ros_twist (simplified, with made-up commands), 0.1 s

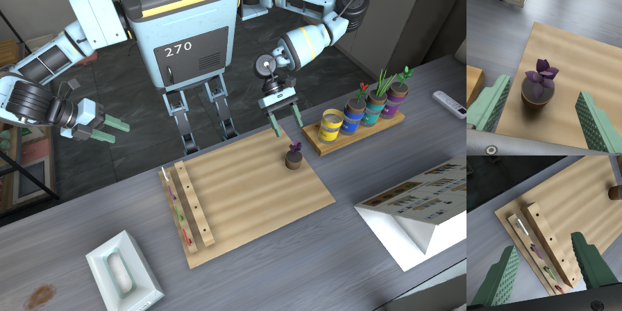R 367 -313 284, 0 58 -81, 25 79 56, 56. L 472 174 154, 74 5 -67, 7 -100 0, 70. Base. Camera 960 -186 841, -56 18 -81, 40 91 -7

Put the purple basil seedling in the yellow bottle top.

right_twist: {linear: {x: 0.000, y: 0.000, z: 0.000}, angular: {x: 0.00, y: 0.00, z: 0.00}}
right_gripper: {position: 0.056}
left_twist: {linear: {x: 0.049, y: 0.003, z: -0.100}, angular: {x: 0.00, y: 0.00, z: 0.00}}
left_gripper: {position: 0.070}
cmd_vel: {linear: {x: 0.000, y: 0.000}, angular: {z: 0.00}}
